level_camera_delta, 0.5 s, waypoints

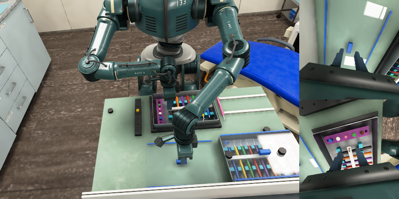R 29 727 663, 0 100 1, -3 -1 100, 40. L 63 737 404, 0 100 0, -1 0 100, 34. Base. Camera 1647, -6 72 69, 100 8 0

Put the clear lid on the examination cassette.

R500500500500499500500 L498540501 B500500500
